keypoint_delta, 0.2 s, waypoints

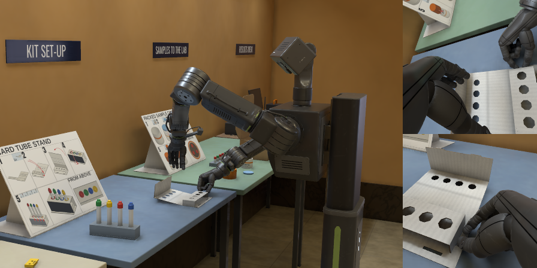R 20 591 2130, -21 80 -56, -93 0 36, 0, tips 13 30 104, 13 49 105, 5 36 63, -9 34 55, -18 33 50. L -66 468 2057, 9 99 -14, 18 -16 -97, 81, tips 13 10 103, 18 -88 104, 3 -89 105, -10 -89 102, -23 -86 87. Base. Camera 605, 0 16 99, 100 -2 0

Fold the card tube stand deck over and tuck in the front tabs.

R500506500509501498494501503t488492500i500500500m500500500r500500500l500500500 L492502508508497499501501497t500497501i500502501m500503500r500503500l500501500 B500500500
